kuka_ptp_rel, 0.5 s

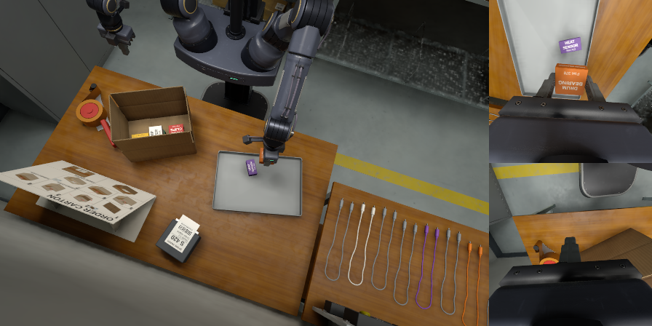R joints 14 -5 -8 126 -24 53 -9, 282 -350 1022, 0 0 -100, 0 100 0, 0. L joints -3 34 -17 93 -13 51 101, 493 295 961, 0 0 -100, -97 -24 0, 56. Torso joints 564. Base. Camera 888 269 1937, -33 -4 -94, -30 95 6

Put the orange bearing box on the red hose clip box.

R: PTP_REL {A1 0.01, A2 0.07, A3 -0.01, A4 -0.01, A5 -0.01, A6 -0.05, A7 0.01}
L: PTP_REL {A1 -15.01, A2 -6.52, A3 1.01, A4 -3.28, A5 -0.80, A6 14.61, A7 16.35}
L: GRIP(53.2)
